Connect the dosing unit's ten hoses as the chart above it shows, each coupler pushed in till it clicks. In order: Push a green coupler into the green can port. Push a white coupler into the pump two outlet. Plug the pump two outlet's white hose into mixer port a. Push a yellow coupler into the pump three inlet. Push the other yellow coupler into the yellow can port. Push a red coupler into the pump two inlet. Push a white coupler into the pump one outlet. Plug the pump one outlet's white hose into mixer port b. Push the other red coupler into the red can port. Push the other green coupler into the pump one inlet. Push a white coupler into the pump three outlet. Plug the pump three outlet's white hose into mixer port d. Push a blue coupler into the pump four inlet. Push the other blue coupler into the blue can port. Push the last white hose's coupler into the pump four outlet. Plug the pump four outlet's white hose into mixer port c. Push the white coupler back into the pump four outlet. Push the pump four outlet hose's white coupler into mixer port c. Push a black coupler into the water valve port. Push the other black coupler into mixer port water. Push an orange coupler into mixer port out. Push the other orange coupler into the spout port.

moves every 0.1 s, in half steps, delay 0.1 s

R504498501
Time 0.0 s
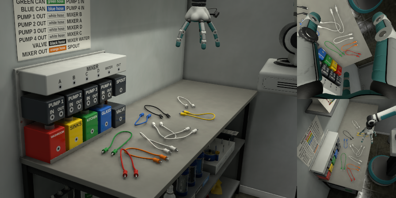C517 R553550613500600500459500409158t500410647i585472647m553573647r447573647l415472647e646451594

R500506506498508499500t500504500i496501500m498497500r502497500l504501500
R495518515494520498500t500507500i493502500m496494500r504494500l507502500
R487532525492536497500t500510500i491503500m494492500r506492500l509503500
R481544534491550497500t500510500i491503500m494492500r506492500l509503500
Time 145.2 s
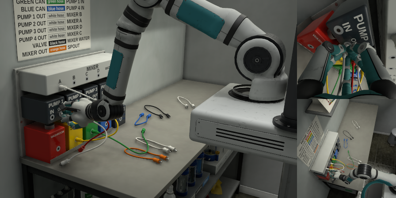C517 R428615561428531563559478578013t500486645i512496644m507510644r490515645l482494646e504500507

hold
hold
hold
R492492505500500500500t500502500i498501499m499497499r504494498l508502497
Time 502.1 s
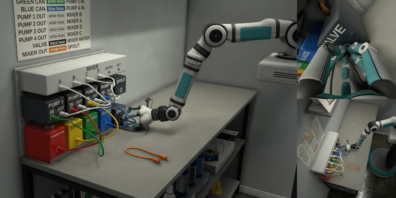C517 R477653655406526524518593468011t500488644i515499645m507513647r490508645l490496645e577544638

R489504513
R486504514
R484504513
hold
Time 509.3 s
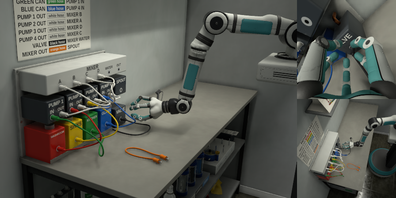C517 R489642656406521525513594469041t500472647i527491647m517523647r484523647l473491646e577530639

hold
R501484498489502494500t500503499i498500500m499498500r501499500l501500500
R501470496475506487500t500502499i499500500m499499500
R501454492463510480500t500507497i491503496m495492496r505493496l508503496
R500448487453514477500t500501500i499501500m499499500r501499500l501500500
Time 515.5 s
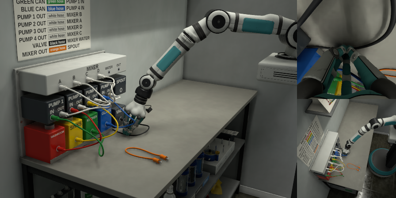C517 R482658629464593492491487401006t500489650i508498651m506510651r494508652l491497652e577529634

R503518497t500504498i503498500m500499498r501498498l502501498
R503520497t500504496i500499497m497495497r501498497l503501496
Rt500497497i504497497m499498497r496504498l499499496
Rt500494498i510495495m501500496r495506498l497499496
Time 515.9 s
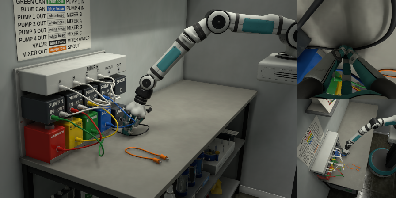C517 R482659630464593492491488401006t500490651i507499651m507511650r495508651l489497651e577529634

Rt500490498i514494494m504504496r493509498l494498496
Rt500491497i514495495m505505497r496506497l495498498
Rt500491499i507497500m505505499r497504497
Rt500491501i505499503r497503497
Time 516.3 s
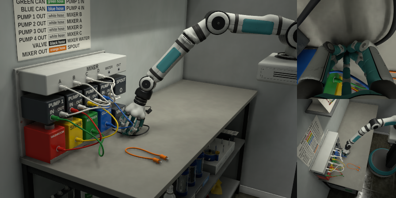C517 R482660629464593492491488401015t500486644i516494642m509513644r490514647l485495646e577530634

Rt500494503i511497505r500499499l501501500
Rt500501501i506499502m498497499r504494498l506502497
Rt500505500i501501501m495493498r507490497l510504495
Rt500505499i499501501m495492497r506491496l510503495
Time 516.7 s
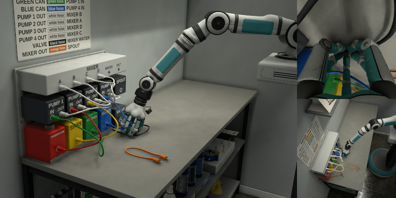C517 R482660629464593492491488401018t500483644i517494641m511515644r491513644l486495645e577530634

Ri499500501l506502496
Rt500502500i499500501m497496498r503495497l505502497
Rl506503497
hold
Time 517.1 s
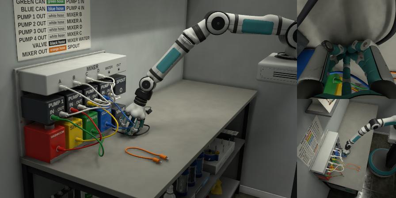C517 R482660629464593492490488401008t500487643i515495641m508510643r495508643l491496643e577530634

Rt500502499m496496497r503495497
Rt500503499i499500500
hold
Rl507503496
Rt500501500i500500501m498497498r502497498l504502497
R503504499t500495502i503499503m501502501r497503501l496500501
R503504497507500494500t500490503i506498505m505507503r493509503l489497503
R503504497515500488500t500489503i507498505m506508503r492510503l488497503
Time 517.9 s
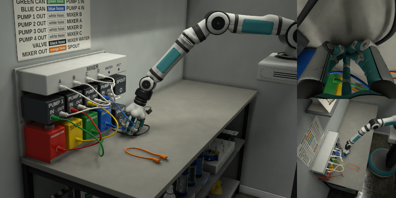C517 R482660629464593492490488401008t500488643i515495642m508511643r494508643l490496644e577530634

R503506499520500486500t500489504i509498506m505507503r493510503l489497503
R504508501523500485500t500491503i510498505m505507503r494508502l495498501
R506510502517500489500t500493502i511497505m506507503
Rt500498501i509498505m505505503r497503501l501500500
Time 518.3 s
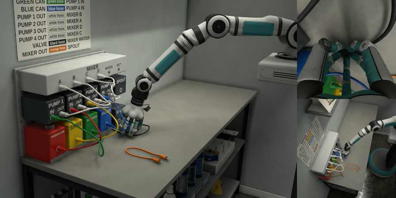C517 R482660629473596504490502400027t500477647i516495644m510516644r487519646l478493647e577534630

R508512503503500499500t500506500i502499504m502500503r502497501l505502500
Rt500507499i501499503r503496500
Rt500507499i500499503m502498503r503495500l506502500
Rt500506500i499500502m502497502r504495500l506502500
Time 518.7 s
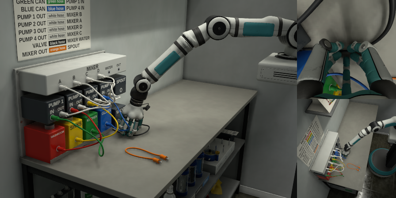C517 R482660629475597507491505401025t500479647i514496645m508516645r487517647l481494647e577535629

Rt500505500i499500502m501497502r504496500l506502499
Rt500506500i498500502m500497502r504496500
Rt500506500i497501501m500497501r504495500l502500499
Rt500506500i497501501m499496501r503496500
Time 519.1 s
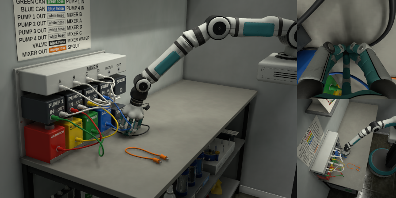C517 R482660629475596507490505401013t500486647i512496646m507513646r491512647l483495648e577535629

Rt500506499i496501500m499495500r504495499
Rt500507499i501500500m499495500r506494501
Rt500508499m502498500
Rt500508498m502499500r507494499l501501499
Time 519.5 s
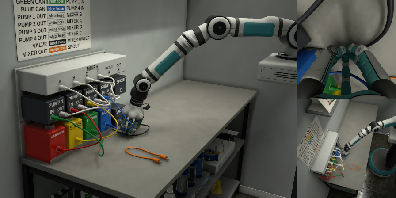C517 R482659629475597507490505401006t500490648i509496647m505511647r492507649l484494647e577535629

Rt500510498r506495498
Rt500509497i497501498m498496498r504496497l504502498
Rt500510494i491503496m495492496r507491495l509503496
Rt500512492i488504494m493489494r509489493l511504495
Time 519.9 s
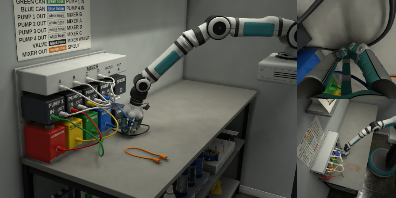C517 R482659629475596507490505401001t500493650i512496647m507511647r497504650l485495647e577535629

hold
R505514504t500512493
R504510501
R511510498
R526510499501496498500
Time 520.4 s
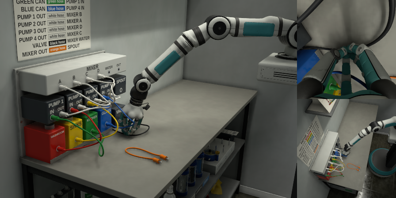C517 R482659629475596507491505401000t500493649i511496647m506509647r497503649l487495646e577535629

R539510497501494498500
R548510498501494498500
R548510498501494498500
R546510498499494497500
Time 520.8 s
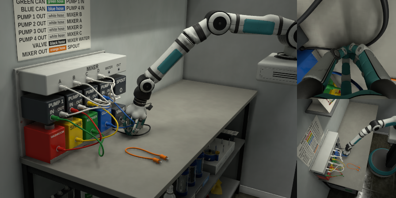C517 R486659628474596507494506400000t500493649i510496647m505509647r496503650l487495647e577529628

R535510498
hold
hold
hold
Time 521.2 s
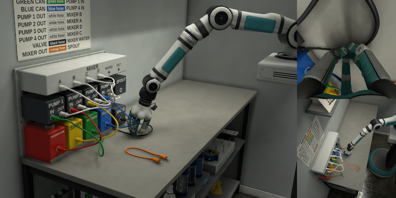C517 R491659627473596506497505400000t500493649i510496647m505508647r496503650l487495647e578524628

R515510501
R519508501501498498500
R533508502501494496500
R545508504502490494500
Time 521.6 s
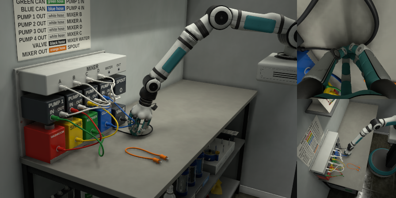C517 R492659627473596506498505400000t500493649i510496647m505508647r496503650l487495647e578524628

R554508505502486494500
R557508506502484494500
R559508509504482495500
R557508512505480493500
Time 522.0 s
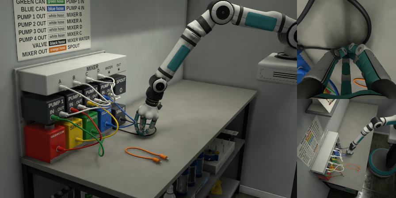C517 R501659628475597505508507401000t500493649i510496647m506508647r496503650l487495647e579518629

R557508514503480492500
R556508516503480492500
R555508518505478493500
R554510520505478493500
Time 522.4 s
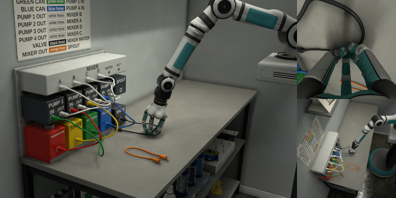C517 R511659630477597504523509403000t500493649i511496647m506508647r496503650l487495647e581512630

R554510522505478493500
R555510524507478494500
R554510526507478494500
R554510526505478493500
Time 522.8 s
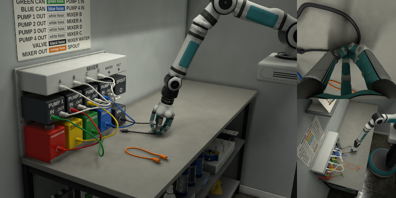C517 R520659634478598504540512409000t500493649i510495647m506508647r496503650l487495647e582508633

R554510528505478493500
R554510528507478494500
R550510527506480496500
R544510525504482495500
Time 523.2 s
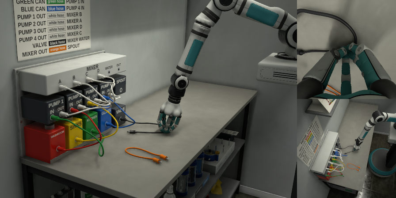C517 R529659639480598504555515418000t500493649i511495647m506507646r496502649l487495647e584505636

R531510515
R519510507
hold
R513510505
